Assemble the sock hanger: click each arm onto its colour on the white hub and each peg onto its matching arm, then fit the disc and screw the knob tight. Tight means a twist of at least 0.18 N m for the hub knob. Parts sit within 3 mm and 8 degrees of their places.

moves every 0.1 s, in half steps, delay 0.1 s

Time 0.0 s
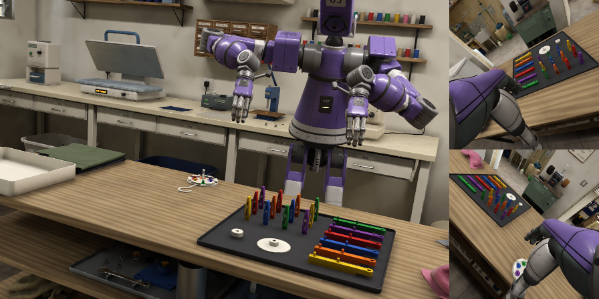C513 R522565675500600500483500401096t515488623i521606624m504606625r487607622e486500761 L608568631500600500517500599096t515512623i521394624m504394625r487393622e680547676

hold
Lt500501499i500498499
Lt500508497i500491496m500495498r500498499
Lt499515492i500485492m500486492r500491495
Lt501520487i500479486m500484489r500485490
Lt501517486i500482485m500485488r500483488
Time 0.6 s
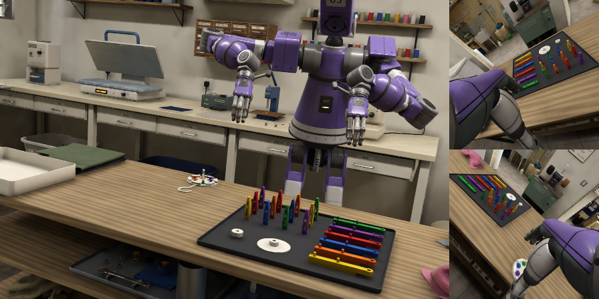C513 R522565675500600500483500401096t515488623i521606624m504606625r487607622e486500761 L608568631500600500517500599096t515520620i521388622m504388622r487390620e680547676

Lt500510491r500489492
Lm500492494r500492494
Lt499501498r500495495
Lt500500499r500496496
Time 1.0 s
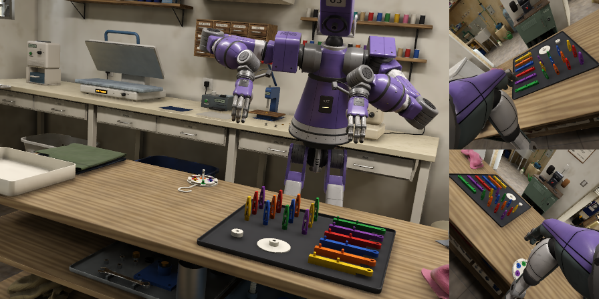C513 R522565675500600500483500401096t515488623i521606624m504606625r487607622e486500761 L608568631500600500517500599096t515536607i521371607m504372610r487373608e680547676

B502501497
B508502488
B516504475
B524507463
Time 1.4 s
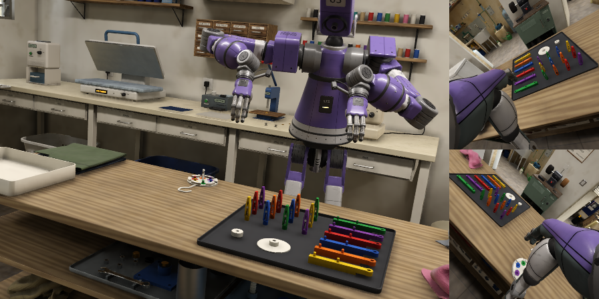C513 R522565676500600500481500402096t515488623i521606624m504606625r487607622e486500762 L607568631500600500518500598096t515536606i521370607m504369608r487369604e679547674

B531508453
B538509442
B542510435
B546511429
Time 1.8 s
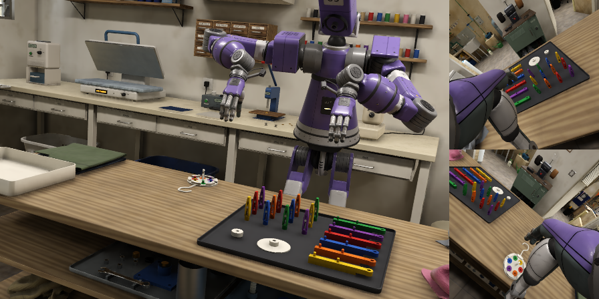C513 R512565675500600500468500405096t515488623i521606624m504606625r487607622e488500766 L590568619500600500532500595096t515536606i521370607m504369608r487369604e668547652

B549512425
B551512422
B551512422
B549511425
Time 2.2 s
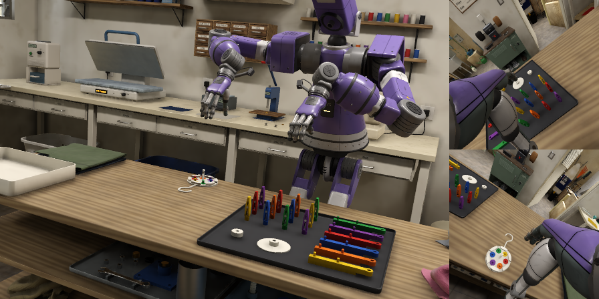C513 R497565678500600500448500415096t515488623i521606624m504606625r487607622e494500772 L561568606500600500552500585096t515536606i521370607m504369608r487369604e644547621

B546510430
B542510435
B537509442
B530508453
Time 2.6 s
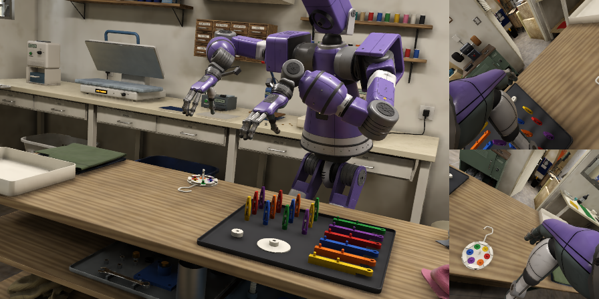C513 R483565684500600500431500428096t515488623i521606624m504606625r487607622e500500776 L529568600500600500569500572096t515536606i521370607m504369608r487369604e614547596

B524506463
B516504475
B508503487
hold
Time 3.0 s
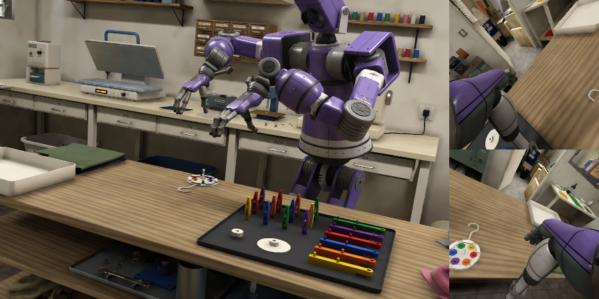C513 R475565688500600500423500436096t515488623i521606624m504606625r487607622e504500778 L512569599500600500577499564096t515536606i521370607m504369608r487369604e596547586

hold
hold
hold
hold
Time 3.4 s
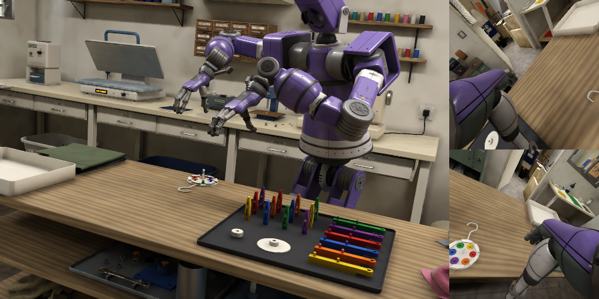C513 R476565689500600500422500437096t515488623i521606624m504606625r487607622e504500778 L512568600500600500577500563096t515536606i521370607m504369608r487369604e595547586

hold
hold
R494500511500494500500e509488508 L496506513500504500500t500497503i500503503m500504503r500503503e500502500
R486500522500488500500e518464511 L492510525500508500500t500491508i500509508m500510508r500509508e490506508
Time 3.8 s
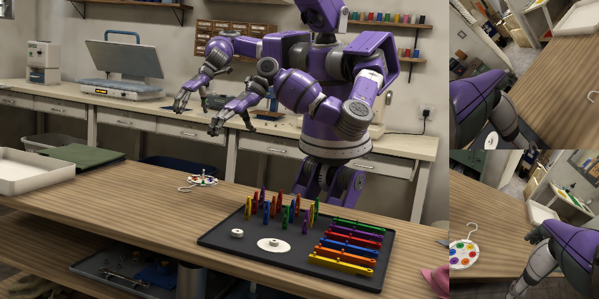C513 R476565689500600500422500437096t515488623i521606624m504606625r487607622e504500778 L512568599500600500577500563096t515536606i521370607m504369608r487369604e595547586

R478500533500486500500e525434508 L485516538500512500500t500493506i500501500m500501500r500506505e485512514
R471502548500480500500e530412501 L480524557500516500500t500492505i500505502m500502500r500505504e478516521
R466502557500476498500 L473534574500522502500t500502499i500504503m500504503r500503502e473520526
R465500559500476498500 L469538588500526502500t500500501i500502503m500504504r500503503e468520531
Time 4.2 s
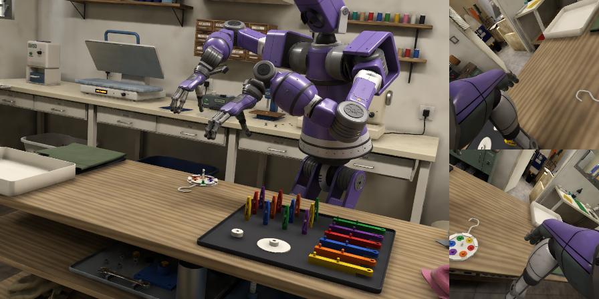C513 R471565696500600500430500428096t515488623i521606624m504606625r487607622e509488779 L509572608500600500583500556096t515528613i521375610m504374611r487376611e592549588

R469506551500478500500 L468542594500528500500i500501502m500504503
R473514538500484502500 L466538594500528502500t500497502i500502502m500502502
R481520527500488502500 L465542595500528502500t500497502i500502501m500501500
R492512513 L467542596500528502500t500489505i500508504m500504502
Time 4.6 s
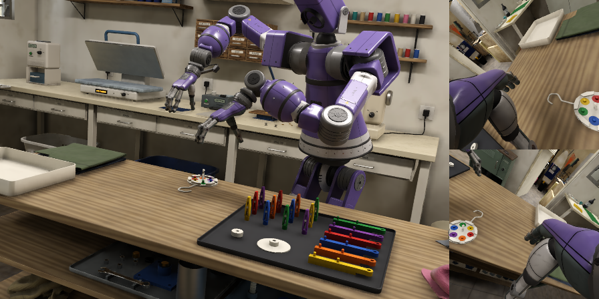C513 R465567706500600500442501418096t515488623i521606624m504606625r487607622e513476776 L501581627500600500592500538096t515528614i521379614m504379616r487379613e585554596

L468548594500528502500t500499500i500501500m500499500
L469558588500528502500t500494502i500504502m500502501e472516544
L473566574500524502500t500505498i500497499m500499500e479516541
L479572561502518502500e489520539
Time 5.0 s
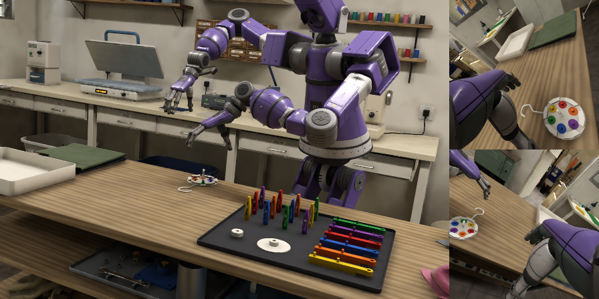C513 R464568708500600500445500417096t515488623i521606624m504606625r487607622e513478778 L494591647499600499598501518096t515522617i521383616m504380617r487379614e577558606

L487570542502512500500
R500500500 L492562521
L497546506500502502500
L500524500
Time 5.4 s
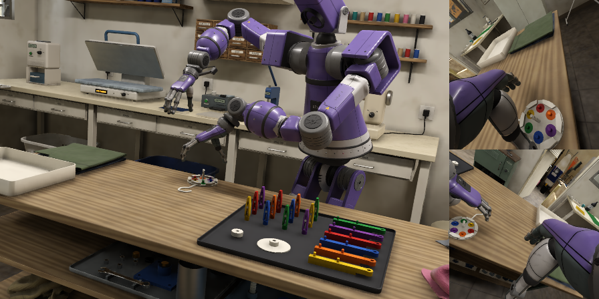C513 R464568708500600500445500417096t515488623i521606624m504606625r487607622e513478778 L491606657499600500600501508096t515526615i521381616m504380617r487379614e576562613

hold
hold
L502520498502500500500
L502540498
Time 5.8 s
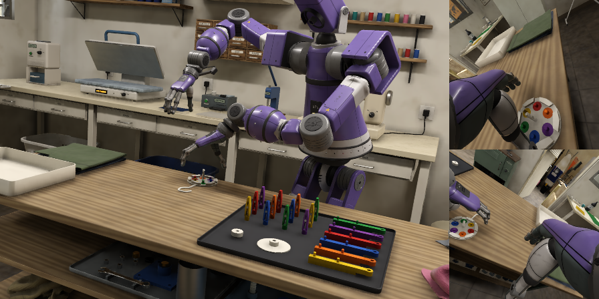C513 R464568708500600500445500417096t515488623i521606624m504606625r487607622e513479778 L491609658498600499600502508096t515526615i521381616m504380617r487379614e577563614

L502548498
L500542500
L500530500
L500518500
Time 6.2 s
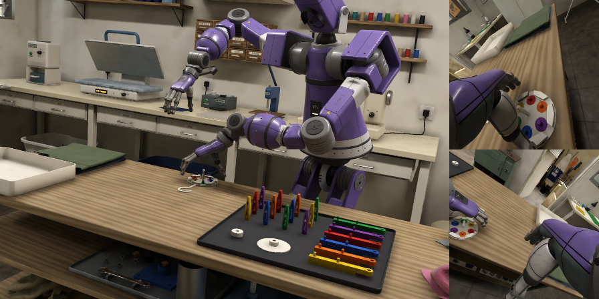C513 R464568708500600500445500417096t515488623i521606624m504606625r487607622e513479778 L491618657498600500600502508096t515526615i521381616m504380617r487379614e579566616

L500510500
L500504500
hold
hold
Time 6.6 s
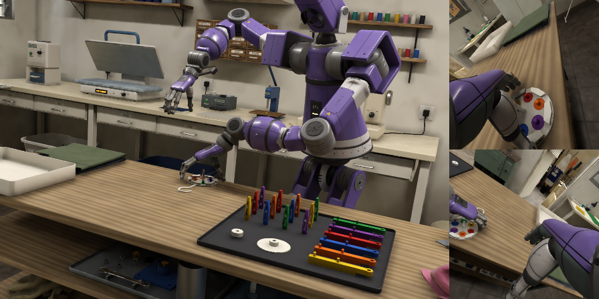C513 R464568708500600500445500417096t515488623i521606624m504606625r487607622e513479778 L491620657498600500600502508096t515526615i521381616m504380617r487379614e579566617

Lt500496502i500505503m500505503r500507504
Lt500495503
Li500505503m500505503r500506504
Li500504503m500504503r500505503
Lt500498501m500504503r500505503
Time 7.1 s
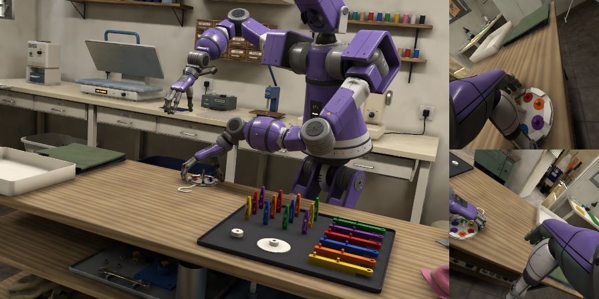C513 R464568708500600500445500417096t515488623i521606624m504606625r487607622e513479778 L491620657498600500600502508096t515521618i521386619m504386620r487386618e579566617

Lt500498501i500504503m500504503r500506503
Lt500497501i500506503m500505502r500505502
Lt500496502i500507503m500505502r500505501
Lt500495503i500506503m500505502r500504500
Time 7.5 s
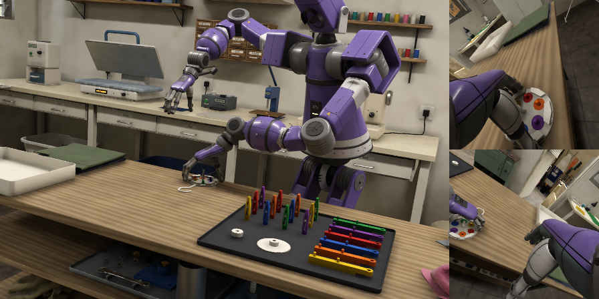C513 R464568708500600500445500417096t515488623i521606624m504606625r487607622e513479778 L491620657498600500600502508096t515518620i521392623m504391624r488393621e579566617

Lm500504501r500505500
Lt500496502m500504500r500505500
Lt500499500i500498499m500505500r500506500
Lt500495501i501500500m500501500r500501500
Lt500490503i500503501m500501501r500499500
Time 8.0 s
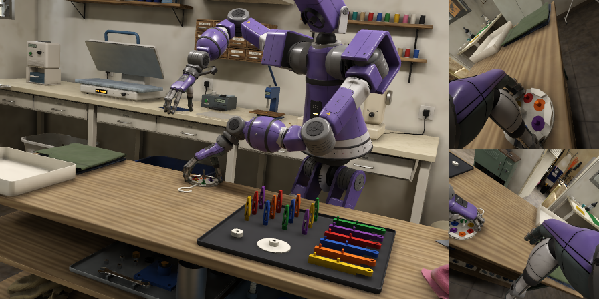C513 R464568708500600500445500417096t515488623i521606624m504606625r487607622e513479778 L491620657498600500600502508096t515516622i521395624m504396625r488400621e579566617

Lt500485504i500506502m500503501
Lm500505501r500501501
L500496500t500488503r500503501
L500490500i499506502m500506501
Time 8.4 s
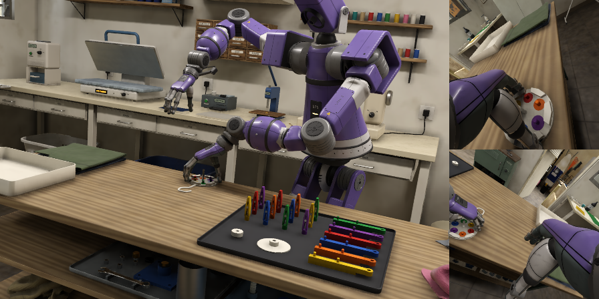C513 R464568708500600500445500417096t515488623i521606624m504606625r487607622e513479778 L491620657498600500600502508096t515513623i521395624m504395625r487399621e579566617

L498482500
L500474500e492488488
L500474500
hold
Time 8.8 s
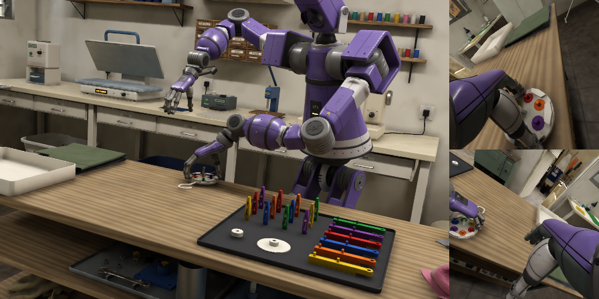C513 R464568708500600500445500417096t515488623i521606624m504606625r487607622e513479778 L491617657498600500600502508096t515513623i521395624m504395626r487400622e578565616

L500496500
hold
hold
Lt499488503i500505502r501500499
hold
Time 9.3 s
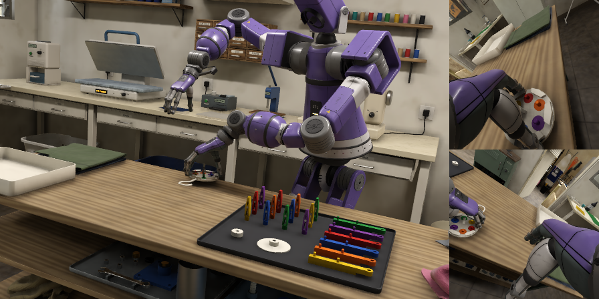C513 R464568708500600500445500417096t515488623i521606624m504606625r487607622e513479778 L491615657498600500600502508096t515513623i521395624m504396626r487401622e578565615

Lr502500499
Li499504501r502501500
Lr502502501
Li499503501r501502501
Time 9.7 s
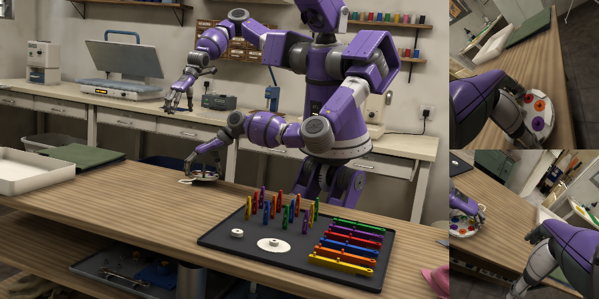C513 R464568708500600500445500417096t515488623i521606624m504606625r487607622e513479778 L491615657498600500600502508096t515513622i522396625m504396626r488400621e578564615

hold
hold
hold
L498488487500494500500
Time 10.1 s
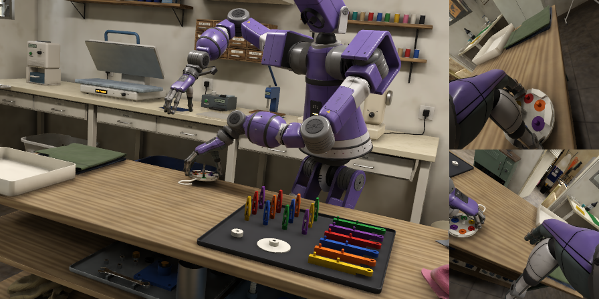C513 R464568708500600500445500417096t515488623i521606624m504606625r487607622e513479778 L491615657498600500600502508096t515513622i521395625m504396626r488400622e578564615

L495476469500488500500
L493478444502478500500
L491488425504470501500
L489496409502464500500
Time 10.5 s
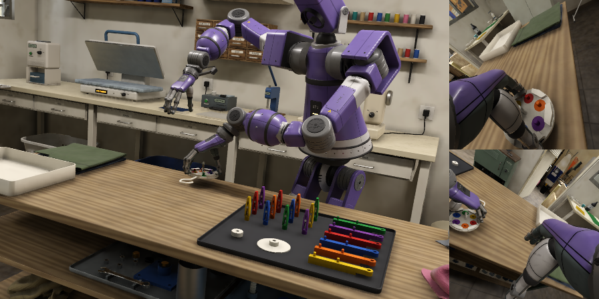C513 R464568708500600500445500417096t515488623i521606624m504606625r487607622e513479778 L490612651498600501599502517096t515513622i521395625m504396626r488400622e579564613

L488500403502462500500
L490502405502462500500
L491504411502464502500e503492484
L491514425502470502500
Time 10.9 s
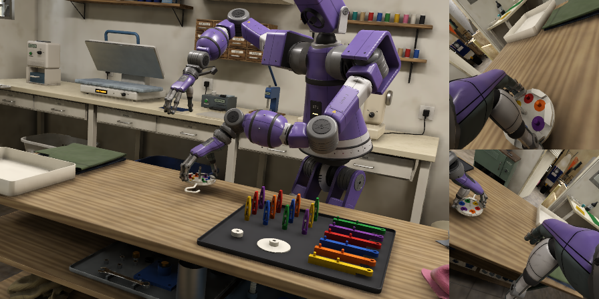C513 R464568708500600500445500417096t515488623i521606624m504606625r487607622e513479778 L488611631497600502590501543096t515513622i521395625m504396626r488400622e581563610

L493526446502478502500
L497540473
L499544492
L500528500498500500500
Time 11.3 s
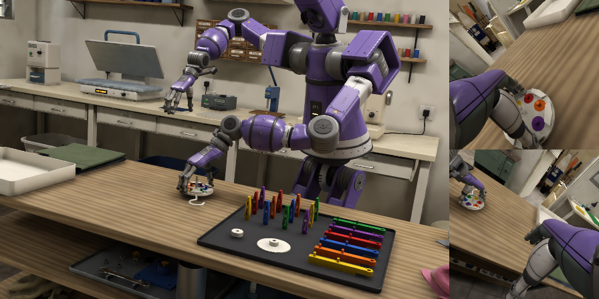C513 R464568708500600500445500417096t515488623i521606624m504606625r487607622e513479778 L486617619496600503582502558096t515513622i521395625m504396626r488400622e581563609

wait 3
Lt500494502i500502501m500503501r500501500
Lt500499500i500499500m500500501r500500501
Lt500501500m500499500r500499500
Li500499499m500498499r500498500
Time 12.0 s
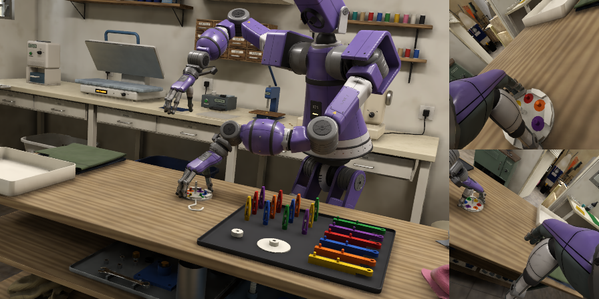C513 R464568708500600500445500417096t515488623i521606624m504606625r487607622e513479778 L486620619495600502582502558096t515515622i522394624m504395626r488400622e581564610

Lt500502500i500498499m500498499r500497500
Lt500502499i500495498m500497498r500497500
Lt500507496i499494496m500492495r500489496
Lt500511494i499484490m500487492r500489495
Lt503510494i500490493m500489493r500486492
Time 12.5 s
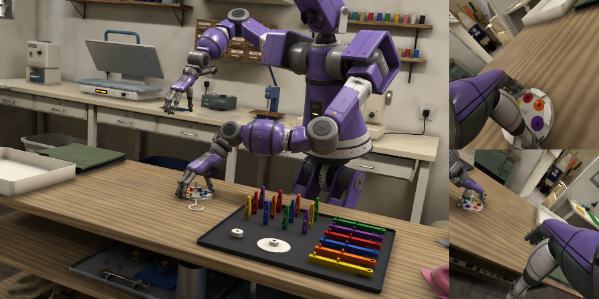C513 R464568708500600500445500417096t515488623i521606624m504606625r487607622e513479778 L487621619496600503582502558096t514519620i521392623m504390623r488394621e581564610

Lt502504497i500493494m500495497
Lt502500499
Lt497499499
Lt498499500
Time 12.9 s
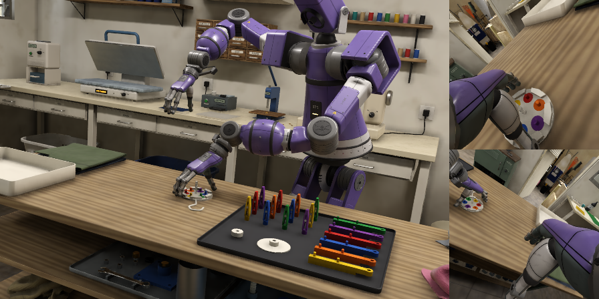C513 R464568708500600500445500417096t515488623i521606624m504606625r487607622e513479778 L487621619496600503582502558096t517527616i521381616m504380617r488380613e581564610

hold
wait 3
L500498500
L500490500
L500476500
